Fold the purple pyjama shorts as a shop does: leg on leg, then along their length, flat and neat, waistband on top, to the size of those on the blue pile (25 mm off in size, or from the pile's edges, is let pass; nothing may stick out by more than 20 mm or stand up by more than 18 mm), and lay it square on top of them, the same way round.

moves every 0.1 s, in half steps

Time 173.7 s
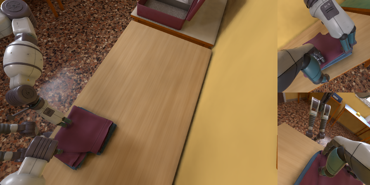C566 R398704255517598492411519541052t521522653i529594654m506594654e386634147 L395704293486599506410485541052t522478653i530406655m505406654e351633413

hold
Ri500500501 Li501499499
Ri501500501m500502501 Li500499499
Lm500500501
hold
hold
Li500499501
Lm501499500
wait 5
Lm499499501
hold
Rm501502501
Lm500499500
hold
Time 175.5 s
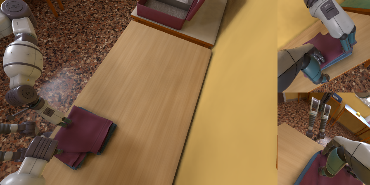C566 R398704255517598492411519541052t521522653i530594655m506594655e386634147 L395704293486599506410485541052t522478653i530406655m506406655e351633413

Rm500502501
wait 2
Rm499502501
hold
Li500499501
L500498500m500499500
L500490500
L500480500
L502472501
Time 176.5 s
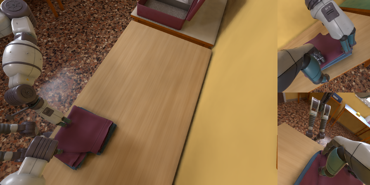C566 R398704255517598492411519541052t521522653i530594655m506594655e386634147 L395702293486599506410485541053t522478653i530405655m506405655e351632413

L510468502e503474499
L524468504501500503500i500500499
L542474505i500501499m500501500
Ri500500499 L557480505501500503500
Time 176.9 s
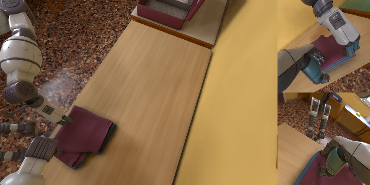C566 R398704255517598492411519541052t521522653i530594655m506594655e386634147 L399696294485599507410484541053t522478653i530406655m506405655e352627413

L561488504501500503500
L560492506501500503500e518486484
L556496506501498503500
L558496507
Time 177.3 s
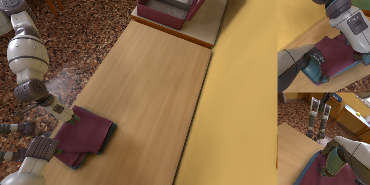C566 R398704255517598492411519541052t521522653i530594654m506594655e386634147 L411694295483598507411481540052t521478653i530406654m506406655e355625410

Ri499500501 L559496505
L559498505502500501500
L558500503502498501500
Rm500502500 L556500500502498501500e519494480
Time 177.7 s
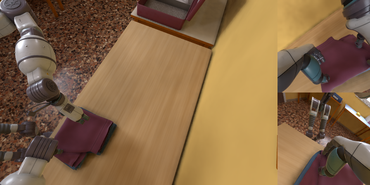C566 R398704255517598492411519541052t521522653i529594655m506594655e386634147 L423693296482598508410480540052t521478653i530406654m506406655e359625406

L556500496e524494473
Ri501500500 L559500495502500501500e524494473
L560504491501500503500e529502467
L564502488e531500463
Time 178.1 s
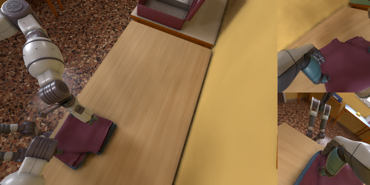C566 R398704255517598492411519541052t521522653i530594655m506594654e386634147 L433694295480598509411478539052t521478653i530406654m506406655e364624400

L563508485
Rm500502501 L563508485500500500500
L558510486501500503500
L551512487
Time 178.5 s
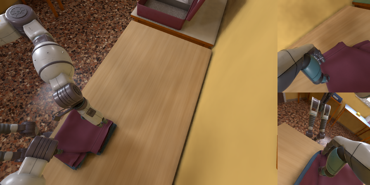C566 R398704255517598492411519541052t521522653i530594655m506595654e386634147 L447695292478597509411476539052t521478653i530406654m506406655e370626392

Rm500502502 L540516489
L527520492
L517526496e507508488
L512532497e507510488
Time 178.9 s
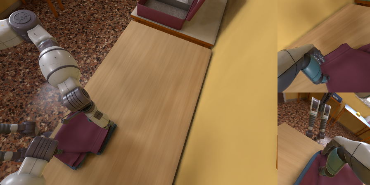C566 R398704255517598492411519541052t521522653i530594655m506594655e386634147 L453699290478597510411476539052t521478653i530406654m506406655e373628388

Rm500502501 L509532499
L504528500
L503516499
hold
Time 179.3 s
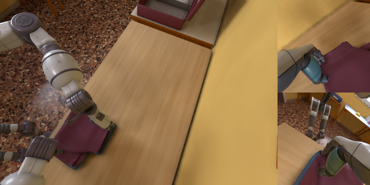C566 R398704255517598492411519541052t521522653i530594655m506594655e386634147 L454704290478597509411476539052t521478653i530406654m506406655e374630387

L500502500m500499500
Rm500502500
hold
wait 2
L503502499
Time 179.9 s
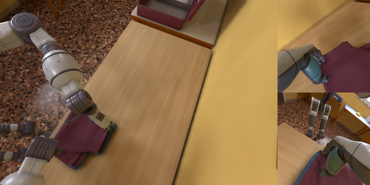C566 R398704255517598492411519541052t521522653i530594655m506594654e386634147 L454704290478597509411476539052t521478653i530406654m506406654e374630387

Li500499500m500499500
Ri499500500 L505502498
hold
Rm499503501 L507502499
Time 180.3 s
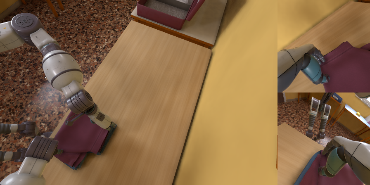C566 R398704255517598492411519541052t521522653i529594655m506594654e386634147 L455704289478597509411476539052t521478653i530406654m506406654e374631386

L508502497
L510500498m500498501
L510500498
Ri501500499 L508502497i500499501
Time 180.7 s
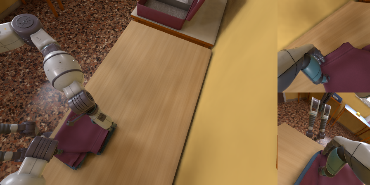C566 R398704255517598492411519541052t521522653i529594655m505594654e386634147 L456704289478597509411476539053t521478653i530406654m506405655e375631385

L506502496m500499500
Ri501500500m500502501 L505502498i500501500
L507500499
hold
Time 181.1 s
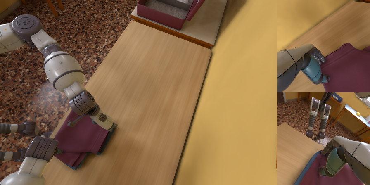C566 R398704255517598492411519541052t521522653i530594654m506594654e386634147 L457704288478597509411476539052t521478653i530407655m506405655e375631384

L504500500
Li500499500m500501500
hold
hold
Rm500502502 L501504498i500499500
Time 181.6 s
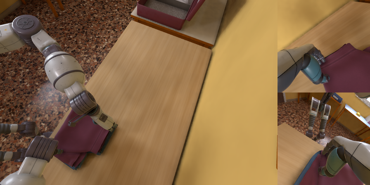C566 R398704255517598492411519541052t521522653i530594654m506594654e386634147 L458704288478597509411476539052t521478653i530406655m506406655e375631384

hold
L502504501
L502502501
Rm500503501 L503502499
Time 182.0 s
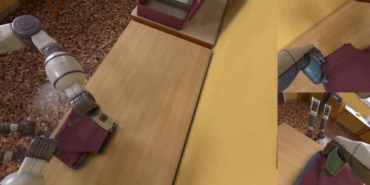C566 R398704255517598492411519541052t521522653i530594654m506594655e386634147 L458705288478597509411476539052t521478653i530406655m506406655e375631384

Ri499499501 L505502498
L505502498
Rm500503500 L505502498
L505500498
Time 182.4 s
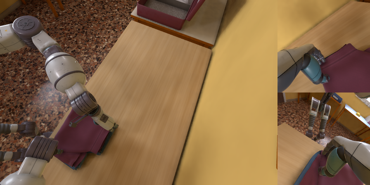C566 R398704255517598492411519541052t521522653i529594655m506594655e386634147 L459705288478597509411476539052t521478653i530406655m506406655e376631383

L505500498
Ri500500499 L505500498
L503502497
Rm500503501 L503502499
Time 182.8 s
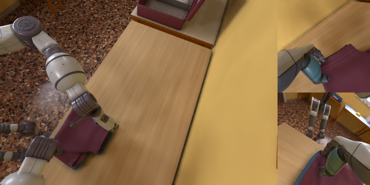C566 R398704255517598492411519541052t521522653i529594655m506594654e386634147 L459705287478597509411476539052t522478653i530406655m506406655e376632382

Ri501501500
hold
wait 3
L500494500
L497486501
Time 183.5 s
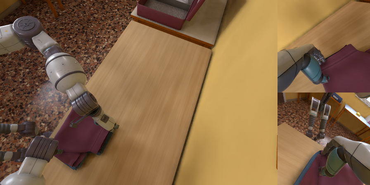C566 R398704255517598492411519541052t521522653i530594655m506594654e386634147 L459704287478597509411476539052t521478653i530406655m506406655e376632382

L495478502e498482506
L490480504
Ri499500500 L483484508
R500504500 L479496508
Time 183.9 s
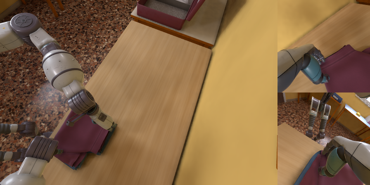C566 R398704255517598492411519541052t521522653i530594655m506595654e386633147 L457701289478597510411476539052t521478653i530406655m506406655e375629384

L483504510
L485514505
L492518503
L497520503
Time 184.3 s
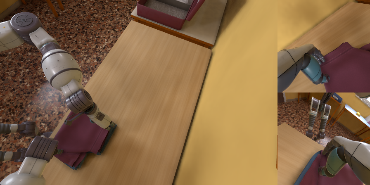C566 R398704255517598492411519541052t521522653i529594655m506595654e386633147 L454703290478597509411476539052t521478653i530406655m506406655e374630387

L499516502
Ri501499500m500502501 L499514502
L500508500
hold
hold
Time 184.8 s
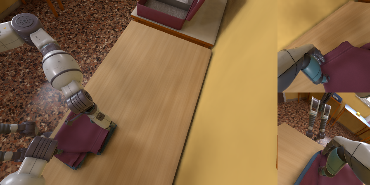C566 R398704255517598492411519541052t521522653i530594655m506594654e386633147 L454705290479597509411477539052t521478653i530406655m506406654e373631387

Lm500499500
L502504501
Rm499502501 L503504499
L505504498
L505504498
Ri499500500 L508504497
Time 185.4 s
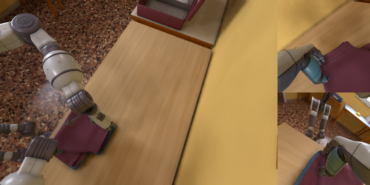C566 R398704255517598492411519541052t521522653i530594655m505594654e386633147 L455705289479597509411477539051t521478653i530407654m506407654e374631386

L508504497m500498501
L508504497m500497501
Rm500503501 L508504497
Ri500501500 L508504497i500498501
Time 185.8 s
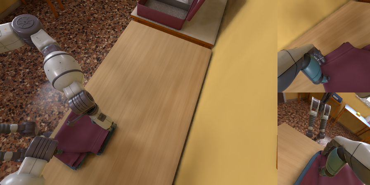C566 R398704255517598492411519541052t521522653i529594655m505594654e386633147 L456705289478597509411476539051t521478653i530407654m506407654e375631385

L508504497i500497501
Rm501503501 L508504497m500497501
Ri501500500 Lm500496501
L504504500i500497500
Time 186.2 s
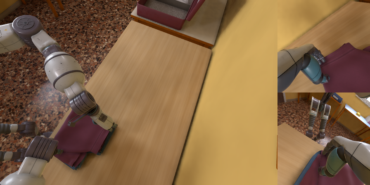C566 R398704255517598492411519541052t521522653i530594654m506594654e386633147 L457705288478597509411476539052t521478653i530406655m506405655e375632384

hold
Lm500498500
Li500498499
Li500499499
Rm499503501
Lm500499500
L503504499
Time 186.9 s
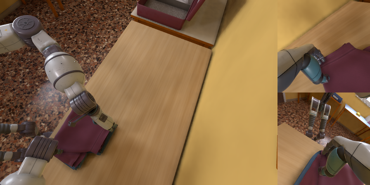C566 R398704255517598492411519541052t521522653i530594654m506594654e386633147 L457705288478597509411476539053t521478653i530405654m506405654e375632384

Ri499500500 L503506499i500500501
L503506499e504494495
L505504498m499499501
L507504499
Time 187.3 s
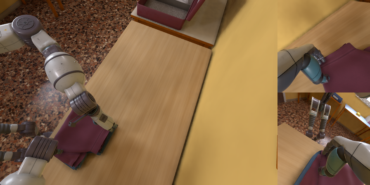C566 R398704255517598492411519541052t521522653i529594654m506594654e386634147 L458705288479597509411477539052t521478653i530406655m506406654e376631384

L508504497
Ri500500501 L508504497m500498501
Rm500502502 L508504497
L506504496
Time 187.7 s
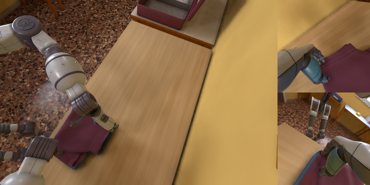C566 R398704255517598492411519541052t521522653i529594655m505594655e386634147 L459705288478597509411476539051t521478653i530408655m505406655e376631383

Ri501500500 L506504496i500496500
hold
L505504498i500495500
Rm500503500
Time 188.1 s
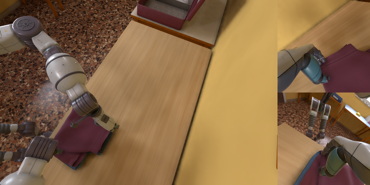C566 R398704255517598492411519541052t521522653i530594655m506594655e386634147 L460705287478597510411476539051t521478653i530408654m505406655e377631382

Ri500501499 Li500494501m501497501
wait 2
Rm501503501
Li500495500
L501500498
L501492498i500494500
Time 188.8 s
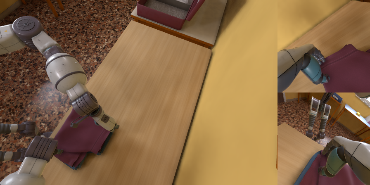C566 R398704255517598492411519541052t521522653i530595654m506594654e386634147 L460705287478597510411476539052t521478653i530406654m506405655e377631382

L501480498m500498500
Ri499499501m499503501 L501468498i500498501
L496462500i500503500m499501499
L485462505i500505500
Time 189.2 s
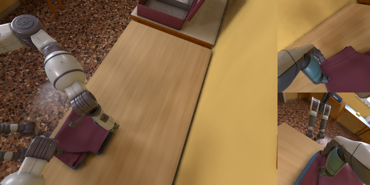C566 R398704255517598492411519541052t521522653i530594655m506595655e386634147 L460700287478597509411476539055t521478653i530401655m506404655e376629382

L469466513m500502500e484476528
L451472518499500497500m500501500e477478540
Ri500500499 L443478521e468484549
L441486521e470492544
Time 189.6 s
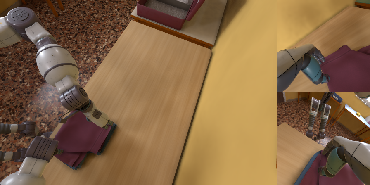C566 R398704255517598492411519541052t521522653i529594655m506595655e386634147 L451694290480598509411478539053t521478653i530406655m506405655e372625390

Ri501500499 L445490518498500499500e469492541
L444496515
L444494515498500499500
L444496515
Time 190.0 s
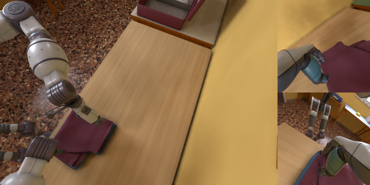C566 R398704255517598492411519541053t521522653i530594654m506595655e386633147 L440692294482598508410480539053t521478653i530406655m506405655e366624398

R500500500 L444496515500500500500
R502496501m500502500 L444496515501500498500
R502488501i500500501 L442498514499502497500e467494536
R500482500 L442498514
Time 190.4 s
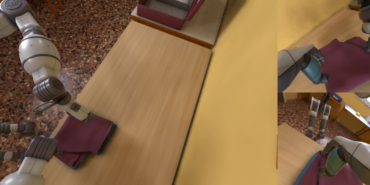C566 R398703255517598492411519541053t521522653i530594654m506596655e386633147 L428691297484598508410482540053t521478653i530406655m506405655e359624405

R501476503 L441498516
R502472505m500499500 L442498514498500499500
R506470511m500498500 L443502513
R508472521 L443504513e468500530
